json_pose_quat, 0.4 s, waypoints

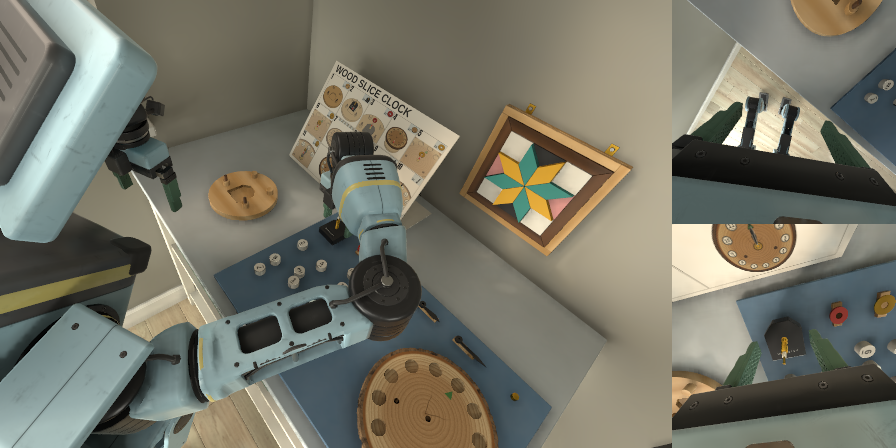R 589 -332 48, 0 0 -100, -44 -90 -1, 68. L 370 -18 161, 0 0 -100, 0 -100 0, 110. Base. Camera 62 -487 624, 66 20 -73, 41 -91 12
{"right": {"position": [0.589, -0.332, 0.048], "rotation": [0.002, -0.974, 0.228, -0.001], "gripper": 0.068}, "left": {"position": [0.370, -0.018, 0.161], "rotation": [0.000, 1.000, 0.000, 0.000], "gripper": 0.110}, "base": [0.000, 0.000, 0.000]}

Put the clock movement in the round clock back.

{"right": {"position": [0.589, -0.332, 0.031], "rotation": [0.003, -0.974, 0.228, -0.002], "gripper": 0.028}, "left": {"position": [0.370, -0.017, 0.161]}}
